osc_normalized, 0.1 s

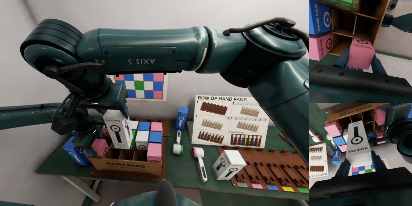R 350 150 359, 41 0 -91, 0 100 0, 55. L 346 279 156, 0 0 -100, -100 0 0, 56. Base. Head 5 36. Camera 117 8 577, 80 7 -59, 9 -100 0

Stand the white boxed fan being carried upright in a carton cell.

[0.000, 0.000, 0.000, 0.000, 0.000, 0.000, 0.06, 0.001, 0.000, -0.008, 0.000, 0.000, 0.000, 0.05, 0.000, 0.000, 0.000, 0.000, 0.000]
